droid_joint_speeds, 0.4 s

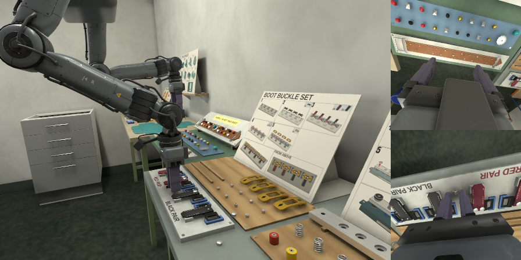R joints -37 0 5 101 -7 -64 3, 174 -270 833, 0 0 -100, 1 100 0, 22. L joints -13 -2 9 113 3 -100 -12, 350 303 1002, 0 0 -100, 0 -100 0, 94. Torso joints 674. Base. Camera 28 -943 1130, 31 93 -20, 94 -33 -7

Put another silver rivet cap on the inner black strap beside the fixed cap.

[0.02, 0.01, -0.01, -0.06, 0.01, 0.04, 0.00, 1.00, 0.00, 0.00, 0.00, 0.00, 0.00, 0.00, 0.00, 0.00, 0.000, 0.000, 0.000, 0.000]
